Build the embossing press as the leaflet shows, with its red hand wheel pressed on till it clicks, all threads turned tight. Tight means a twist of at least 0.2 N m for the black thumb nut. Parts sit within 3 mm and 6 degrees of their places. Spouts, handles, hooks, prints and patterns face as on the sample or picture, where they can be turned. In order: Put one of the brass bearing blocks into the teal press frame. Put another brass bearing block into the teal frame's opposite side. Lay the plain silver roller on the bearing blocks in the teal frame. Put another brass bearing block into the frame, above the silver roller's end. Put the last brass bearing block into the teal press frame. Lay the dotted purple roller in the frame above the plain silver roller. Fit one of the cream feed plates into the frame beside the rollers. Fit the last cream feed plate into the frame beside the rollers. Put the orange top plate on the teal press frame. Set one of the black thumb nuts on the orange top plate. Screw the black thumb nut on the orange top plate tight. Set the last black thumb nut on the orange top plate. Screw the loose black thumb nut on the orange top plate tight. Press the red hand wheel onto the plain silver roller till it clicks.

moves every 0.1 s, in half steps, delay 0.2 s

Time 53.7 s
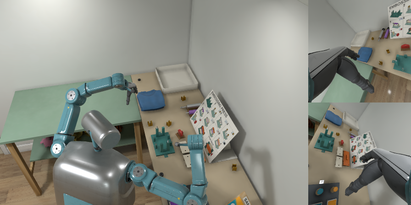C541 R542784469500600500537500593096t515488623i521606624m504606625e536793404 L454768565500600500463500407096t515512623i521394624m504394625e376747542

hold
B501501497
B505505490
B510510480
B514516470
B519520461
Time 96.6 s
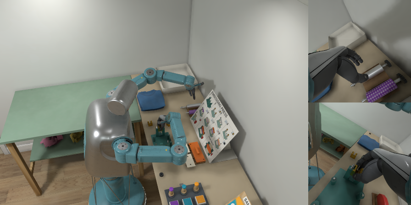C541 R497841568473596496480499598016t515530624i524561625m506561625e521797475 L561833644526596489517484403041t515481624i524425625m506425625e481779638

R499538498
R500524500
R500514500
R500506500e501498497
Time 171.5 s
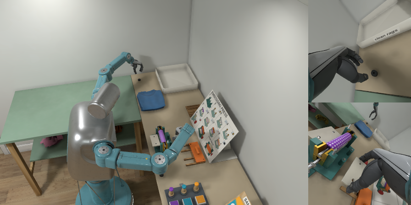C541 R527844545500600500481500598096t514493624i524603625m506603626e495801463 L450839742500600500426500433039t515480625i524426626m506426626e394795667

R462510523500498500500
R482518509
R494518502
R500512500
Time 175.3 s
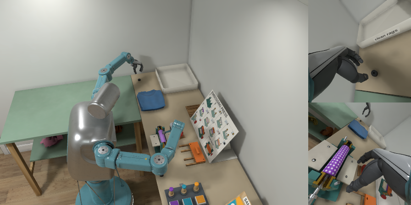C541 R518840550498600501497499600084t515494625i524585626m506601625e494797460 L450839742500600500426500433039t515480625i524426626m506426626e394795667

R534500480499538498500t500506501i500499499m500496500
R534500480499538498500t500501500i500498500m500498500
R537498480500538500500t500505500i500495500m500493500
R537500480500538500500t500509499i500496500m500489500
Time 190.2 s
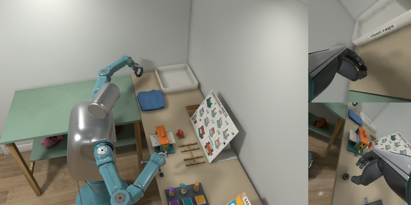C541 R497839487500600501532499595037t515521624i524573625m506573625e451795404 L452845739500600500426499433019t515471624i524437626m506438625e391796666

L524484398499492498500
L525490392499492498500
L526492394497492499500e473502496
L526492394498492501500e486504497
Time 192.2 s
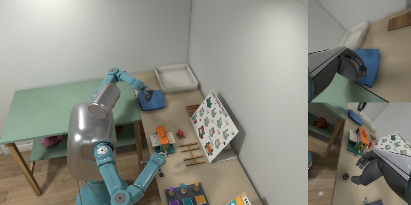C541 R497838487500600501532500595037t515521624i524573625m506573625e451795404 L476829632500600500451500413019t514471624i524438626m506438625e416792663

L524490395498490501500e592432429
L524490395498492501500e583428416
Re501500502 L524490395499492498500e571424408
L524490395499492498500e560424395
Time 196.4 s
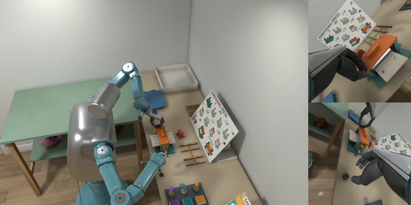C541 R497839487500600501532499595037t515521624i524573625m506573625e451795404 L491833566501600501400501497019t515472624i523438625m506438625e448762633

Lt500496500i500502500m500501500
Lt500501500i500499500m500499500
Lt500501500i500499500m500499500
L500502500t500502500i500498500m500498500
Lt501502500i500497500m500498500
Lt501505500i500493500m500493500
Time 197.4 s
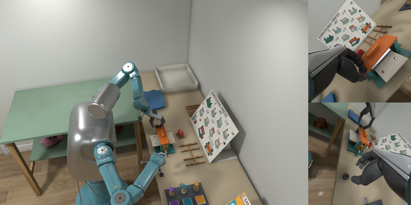C541 R497839487500600501532499595037t515521624i524573625m506573625e451795404 L491833566501600500400501497037t515480625i524428626m506428626e448762633

hold
L503500501
L510502501
L519506504
L523504516
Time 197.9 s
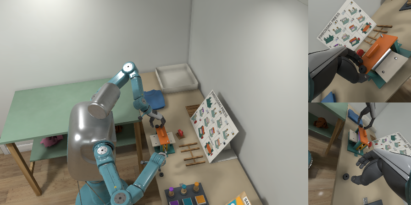C541 R497839487500600501532499595037t515521624i524573625m506573625e451795404 L492833566501600500400501497042t515482625i524425626m506425626e448762633

L523502528
L534498523
L544500509t499495500e507504493
L542500487t500493500e516498480
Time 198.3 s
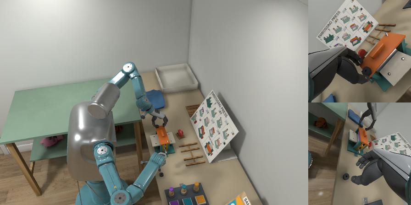C541 R497838487500600501532499595037t515521624i524573625m506573625e451795404 L496834569500600500400500497047t516487625i524425626m506425626e447764635

L528500470t503492499e523496466
L505498461t504494499
L485500459t505497500
L466500474t503500500
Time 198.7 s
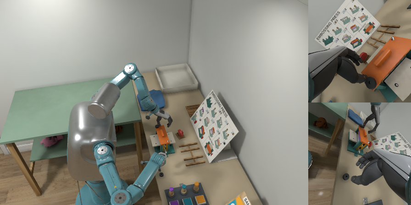C541 R497839487500600501532500595037t515521624i524573625m506573625e451795404 L504834567500600500400500497039t512479624i524425626m506425626e450764632

L457502493t502503501
L461500514t500505501
L472502530t498507501
L493502540t496507501
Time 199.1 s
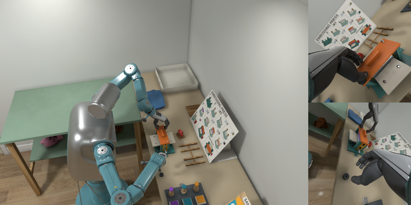C541 R497839486500600501532499595037t515521624i524573625m506573625e451795404 L497833562501600500400501497035t519475624i524425626m506425626e451763628

L515500541t493505500
L535500527t492501499e493506512
L545500511t493496499e505504497
L543498488t497493499e516500480
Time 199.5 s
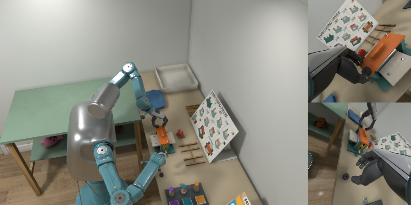C541 R497839487500600501532499595037t515521624i524573625m506573625e451795404 L496834569500600500400500497048t517488625i524425626m506425626e447764634

L529498471t501492500e522498468
L506500462t504494500
L486500461t506497500
L466500474t506500501
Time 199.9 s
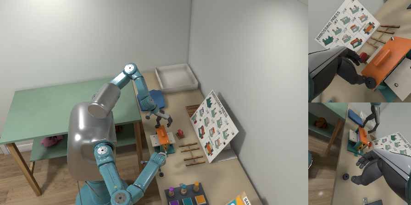C541 R497838487500600501532500595037t515521624i524573625m506573625e451795404 L504833567500600500400500497041t509481624i524425626m506425626e450764631

L456502491t506504501
L458502513t503508502
L469502530t499511501
L492502539t497510501e478502532
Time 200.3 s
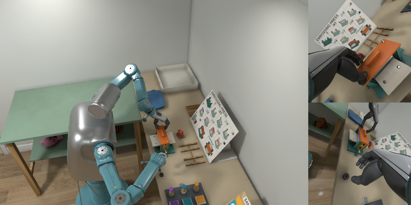C541 R497839486500600501532499595037t515521624i524573625m506573625e451795404 L497833562501600500400501497034t519474623i524425626m506425626e451763628

L515502541t494506500e480502528
L533500528t493502500
L544500512t494497500
L543498488t496493500
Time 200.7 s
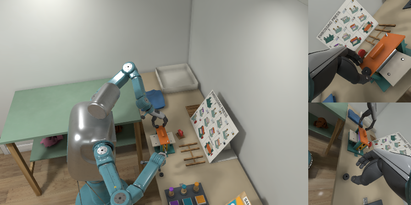C541 R497839487500600501532499595037t515521624i524573625m506573625e451795404 L496834569500600500400500497049t518489625i524425626m506425626e447763634

L531498470t500491500
L508498461t504491500
L486500461t507494500
L466502474t508499500e504490485
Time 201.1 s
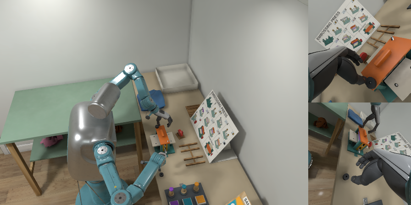C541 R497839487500600501532500595037t515521624i524573625m506573625e451795404 L504833567500600500400500497043t508482624i524425626m506425626e450765632

L456502491e493486500
L458502513t504507501
L469502530t500510501
L492502539t497510501
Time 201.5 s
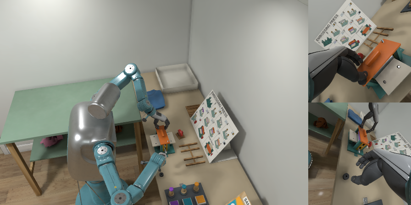C541 R497839486500600501532499595037t515521624i524573625m506573625e451795404 L497833562501600500400501497034t519474623i524425626m506425626e451763628

L515500541t493507500
L533500528t492502500
L544500512t493496500
L543500488t496493500
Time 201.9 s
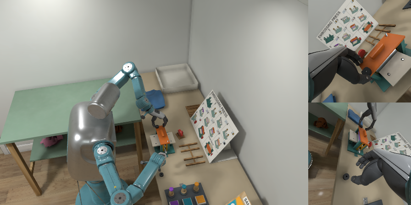C541 R497838487500600501532499595037t515521624i524573625m506573625e451795404 L496834569500600500400500497050t518489624i524425626m506425626e447764634

L531500470t500491500e521494470
L508500461t504491500
L486500461t507494500
L466500474t507499500
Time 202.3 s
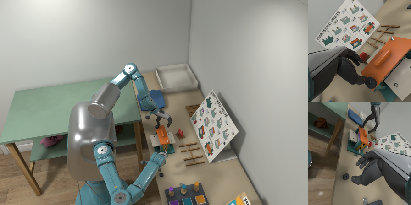C541 R497839487500600501532500595037t515521624i524573625m506573625e451795404 L504834567500600500400500497043t508482624i524425626m506425626e450764631

L457500493t506503501
L458502513t504507501
L469500530t500510501
L492502539t496510501
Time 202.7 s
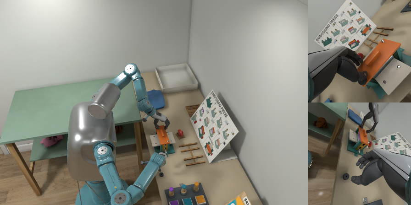C541 R497839486500600501532499595037t515521624i524573625m506573625e451795404 L497833562501600500400501497034t519473623i524425626m506425626e451763628

L515502541t493507501
L533500528t492502500
L544500512t493496500e505504497
L541500490t496493500e516498477
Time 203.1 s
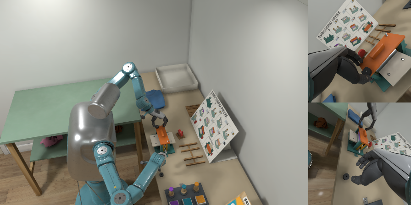C541 R497838487500600501532499595037t515521624i524573625m506573625e451795404 L496834569500600500400500497049t518489625i524425626m506425626e447764634

L531500470t500491500
L508500461t503493500
L486500461t507495500
L467500472t510498500
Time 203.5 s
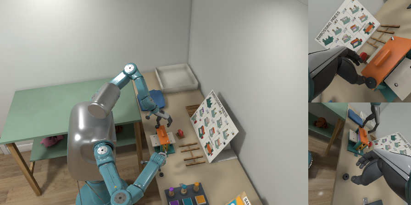C541 R497839487500600501532500595037t515521624i524573625m506573625e451795404 L504834567500600501400500497042t507482624i524425626m506425626e450764631

L456500491t508503500
L457502512t506509501
L463500524t503516503e477492527
L467502522t497521504
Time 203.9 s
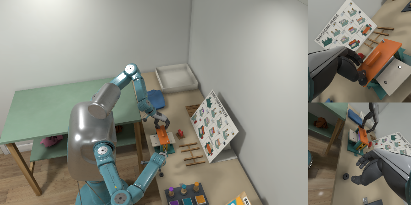C541 R497839487500600501532499595037t515521624i524573625m506573625e451795404 L498833562501600500400501497027t518467621i524425626m506425626e451763629

L472506516t492522503
L486506507t490516501
L496500501t496501500
Lt498495500
